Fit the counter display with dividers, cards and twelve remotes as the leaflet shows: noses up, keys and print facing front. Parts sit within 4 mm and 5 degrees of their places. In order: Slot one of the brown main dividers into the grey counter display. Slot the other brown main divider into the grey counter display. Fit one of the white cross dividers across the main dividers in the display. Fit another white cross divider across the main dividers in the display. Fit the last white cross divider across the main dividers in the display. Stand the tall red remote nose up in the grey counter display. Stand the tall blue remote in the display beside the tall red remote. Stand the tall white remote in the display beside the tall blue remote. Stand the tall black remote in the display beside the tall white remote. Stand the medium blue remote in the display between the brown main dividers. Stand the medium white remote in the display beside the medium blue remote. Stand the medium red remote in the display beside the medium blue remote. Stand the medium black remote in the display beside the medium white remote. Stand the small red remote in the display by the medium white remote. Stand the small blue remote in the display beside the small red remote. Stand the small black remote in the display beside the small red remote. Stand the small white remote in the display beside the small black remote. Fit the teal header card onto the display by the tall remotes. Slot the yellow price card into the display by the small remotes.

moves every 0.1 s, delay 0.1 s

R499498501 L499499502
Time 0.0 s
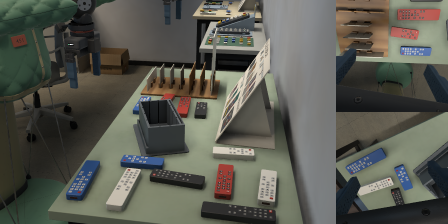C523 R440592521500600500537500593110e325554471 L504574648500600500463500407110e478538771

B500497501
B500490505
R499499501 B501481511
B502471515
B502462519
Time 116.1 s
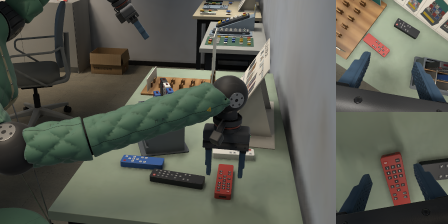C523 R533638470500600500402500520068e410603446 L478581617554583512520501402068e421501729

hold
R499514501
R499528500
R499532500e505512508
R500525500
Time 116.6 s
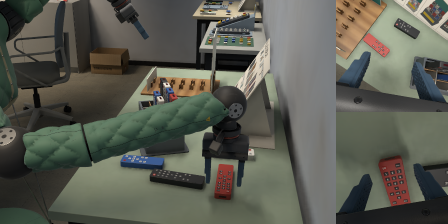C523 R533648470500600500402500520068e409607446 L478581617554583512520501402068e421501729

R499517500
R498512501500500500460
R499505501500500500460
R499500501500500500460
hold
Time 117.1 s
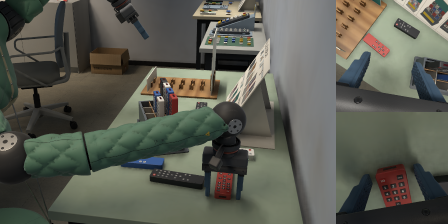C523 R533654470500600500402500520047e409609447 L478581617554583512520501402068e421501729

R499497501499500500460
R499498501500500500490
R499496501500500500490
R499485501500499499490
R500472502500497497500
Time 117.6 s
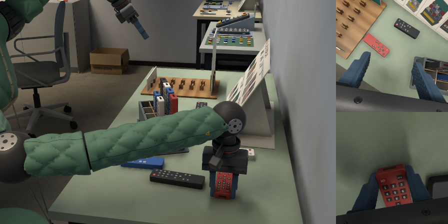C523 R533652470500600500402500519042e409609446 L478581617554583512520501402068e421501729

R500456504501491492500
R498444509501484487500
R495439515501481484500e489486485
R493438522500479483500e489486486
R491440527499480483500e490488488
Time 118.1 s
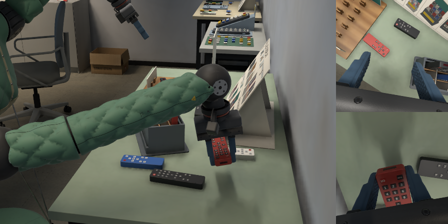C523 R532624476523597503403523491042e402601438 L478581617554583512520501402068e421501730

R489444533498480483500
R486448537496480483500
R484450540495481482500
R482454543494482482500
R480456545493482481500
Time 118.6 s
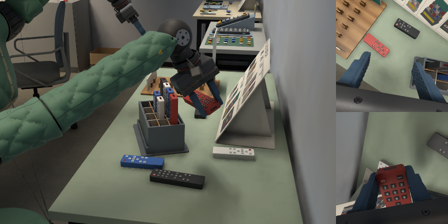C523 R525597496552585509425550456042e395597431 L478581617554583512520501402068e421502729

R480459547492483481500
R478461551491483481500
R477466552489484481500
R477470552489485481500
R475472555488486480500
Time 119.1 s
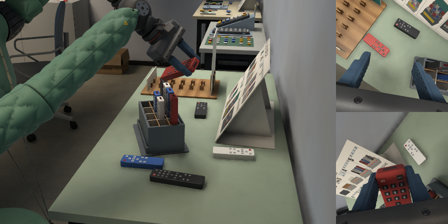C523 R513578523575564514464558427042e395595431 L478581617554583512520501402068e421502729

R474475556487488480500
R474481556486489480500
R474488557485490480500
R473495558485491480500
R473503556485492480500
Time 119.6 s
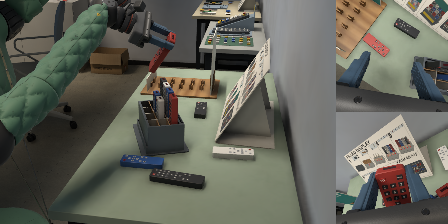C523 R500570553591537516499542409042e403595437 L478581617554583512520501402068e421502729

R474516553484493480500
R477527546483495480500
R482536534484496481500
R488540522486497482500
R493537511489498485500
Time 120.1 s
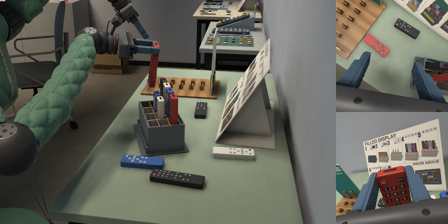C523 R490586575598508518517510402042e408608445 L478581617554583512520501402068e421502729

R496527504492499490500
R498514501495500495500
hold
hold
hold
hold
